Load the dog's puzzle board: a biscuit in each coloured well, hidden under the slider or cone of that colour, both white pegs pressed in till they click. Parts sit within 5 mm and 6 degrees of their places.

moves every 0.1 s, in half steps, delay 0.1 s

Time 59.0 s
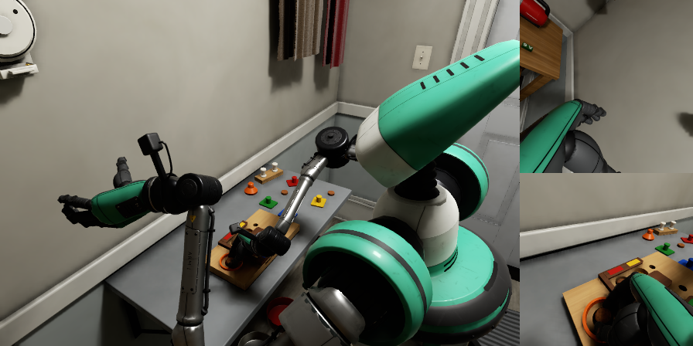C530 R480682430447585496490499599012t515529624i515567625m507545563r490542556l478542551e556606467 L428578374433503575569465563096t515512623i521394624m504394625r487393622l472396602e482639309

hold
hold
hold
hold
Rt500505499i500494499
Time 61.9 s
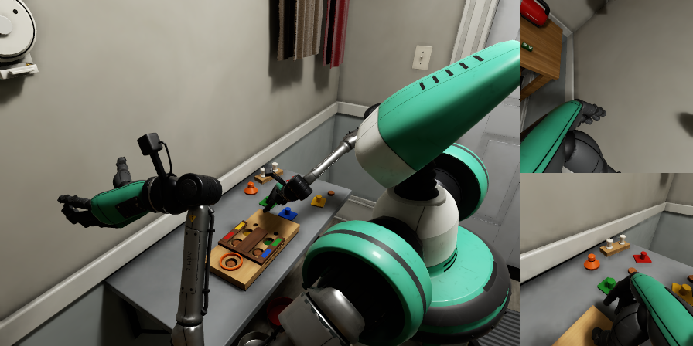C530 R507675491447584511518499598023t515521625i515573626m506543574r490541565l478539559e599597492 L428578374434503575569465563096t515512623i521394624m504394625r487393622l472396602e481639309

R544512593501514499500
R542516594500514500500
R542520591501514501500
R543522588501514501500e537524502
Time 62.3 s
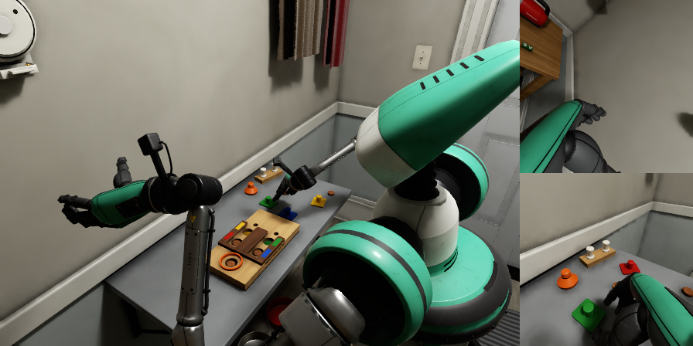C530 R518677513449585516529499596023t515521625i515573626m506543574r490541565l478539559e609599493 L428578374434503575569465563096t515512623i521394624m504394625r487393622l472396602e481639309

R541526584500512500500
R533524572500510500500
R524518554500508500500
R515510532501506501500
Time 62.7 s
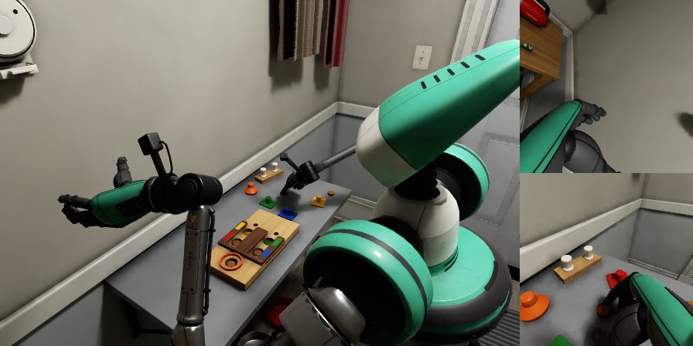C530 R526683531450584521537499593023t515521625i515573626m506543574r490541565l478539559e615603494 L429578374434503575569465563096t515512623i521394624m504394625r487393622l472396602e482639309

R506504513
hold
hold
hold
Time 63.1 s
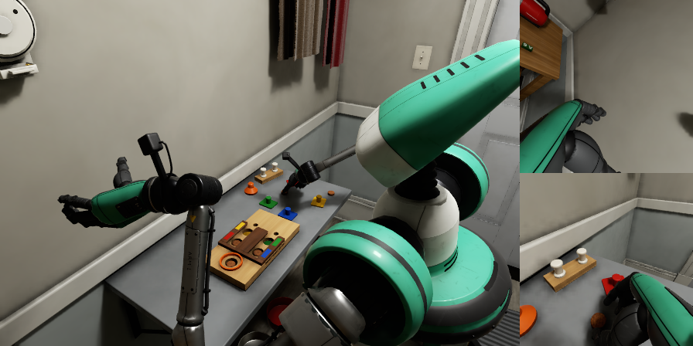C530 R528684536450584523539498592023t515521625i515573626m506543574r490541565l478539559e616604494 L428578374433503575569465563096t515512623i521394624m504394625r487393622l472396602e482639309

R500500500
R500502500
R497504503
R494506503
R494508503
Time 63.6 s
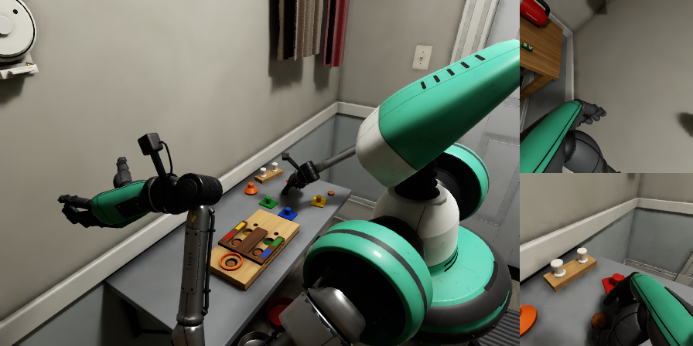C530 R528685536450584523539498592023t515521625i515573626m506543574r490541565l478539559e616604494 L429578374433503575569465563096t515512623i521394624m504394625r487393622l472396602e482639309

R496510501
R496510501
R497510500
R500510500
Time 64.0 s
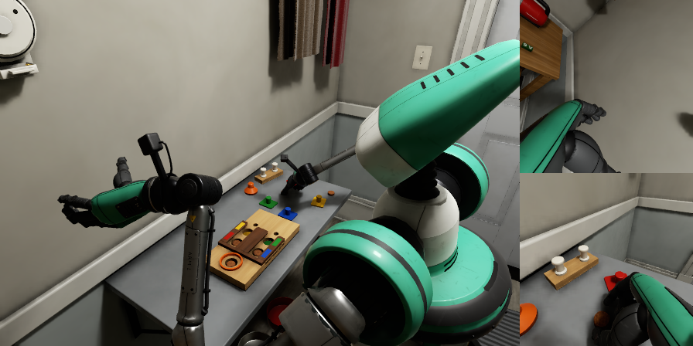C530 R527687536451584523539498592023t515521625i515573626m506543574r490541565l478539559e614605494 L428578374433503575569465563096t515512623i521394624m504394625r487393622l472396602e482639309

R500510500
R500510500
R500510500
R501510501
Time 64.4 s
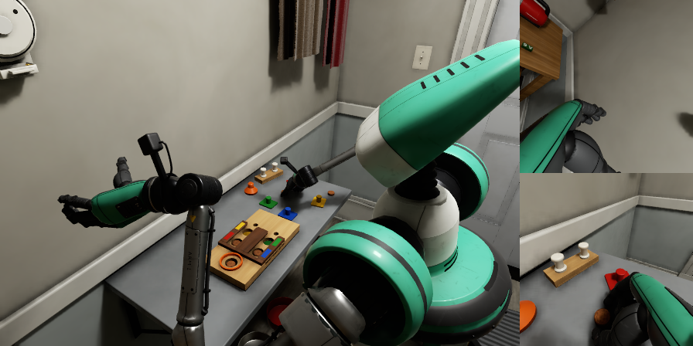C530 R527689536450584523539498592023t515521625i515573626m506543574r490541565l478539559e613606494 L428578374433503575569465563096t515512623i521394624m504394625r487393622l472396602e482639309

R500498500
hold
hold
hold
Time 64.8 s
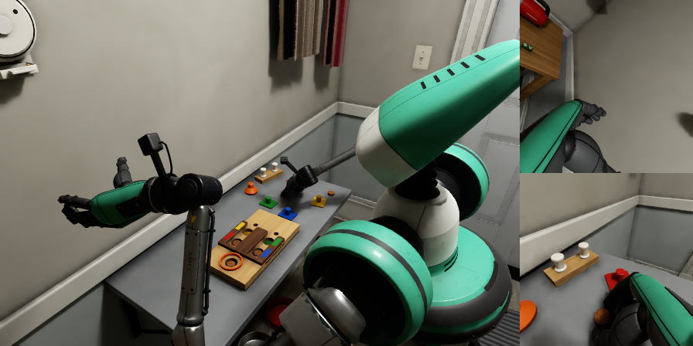C530 R526689536450584522539499592023t515521625i515573626m506543574r490541565l478539559e613606494 L428578374434503575569465563096t515512623i521394624m504394625r487393622l472396602e482639309

hold
hold
R501500501t500506500i500494500
hold
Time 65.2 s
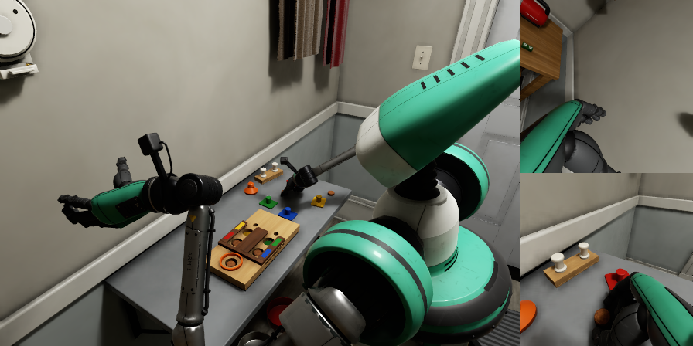C530 R527689536450584523539498592022t515521625i515573626m506543574r490541565l478539559e613606494 L428578374433503575569465563096t515512623i521394624m504394625r487393622l472396602e482639309

Rt500506500i500494500
Rt500506500i500494500
Rt500506500i500494500
Rt500503499i500497499
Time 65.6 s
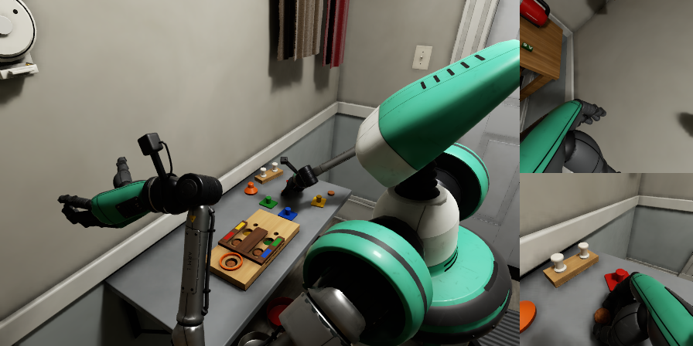C530 R527689536450584523539498592013t515527625i515567626m506543574r490541565l478539559e613606494 L428578374433503575569465563096t515512623i521394624m504394625r487393622l472396602e482639309

Rt500507498i501493498m500500499r500500499l501500499
Rt501511496i502489496m500500497r500500497l501500497
R500492500t501512497i502488497
R500478500t501513497i502488497m500500497r500500497l501500497
R500468500m500500497r499500497l501500498
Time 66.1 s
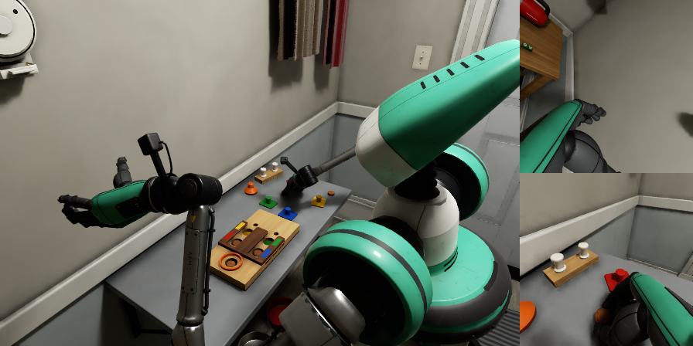C530 R527689536451584523539498592012t515528624i516565625m506544571r491541563l479539557e613606494 L428578374433503575569465563096t515512623i521394624m504394625r487393622l472396602e482639309

R500464497i501488497m500500497l500500498
R500470497m500500497r500500497l500500498
R500484500
Rm500500497r500501497l500501498
